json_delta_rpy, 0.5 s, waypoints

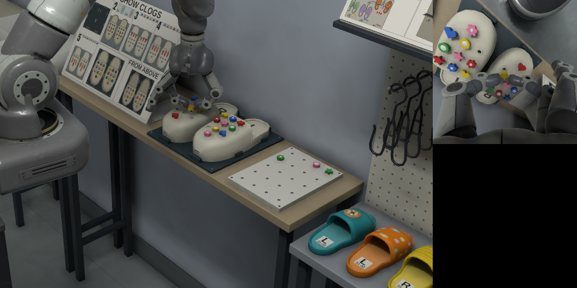R 550 157 87, 0 0 -100, -69 72 0, 13, tips 0 -20 158, 30 101 173, 0 16 160, -30 100 173. Camera -350 -1234 941, 50 71 -50, 83 -56 4

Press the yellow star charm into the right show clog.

{"arm": {"position": {"x": -0.1, "y": 0.5, "z": -19.0}, "rotation": {"roll": 0.0, "pitch": 0.0, "yaw": -1.5}, "grip": 0.00, "thumb": {"thumb_x": 0.0, "thumb_y": 2.1, "thumb_z": -1.4}, "index": {"index_x": 0.0, "index_y": 0.1, "index_z": -0.1}, "middle": {"middle_x": 0.0, "middle_y": -3.9, "middle_z": -2.7}, "ring": {"ring_x": 0.0, "ring_y": 0.1, "ring_z": -0.1}}}
